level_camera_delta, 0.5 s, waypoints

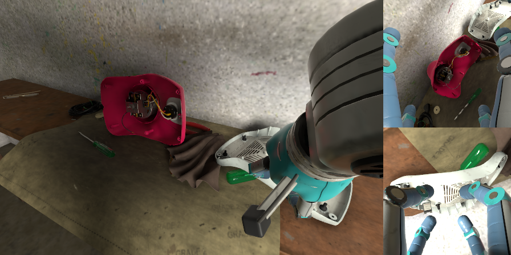R 143 206 205, 21 80 56, 2 -57 82, 45, tips 0 -30 123, 29 0 123, 0 29 123, -29 0 123. L -286 -62 299, 77 45 45, 55 -13 -82, 126, tips 0 73 123, 73 0 123, 0 -73 123, -73 0 123. Head 26 31. Camera 327, 0 52 85, 100 0 0

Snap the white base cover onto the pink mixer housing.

R498506500500500499501t500499501i501500500m500501500r498500501 L500500500
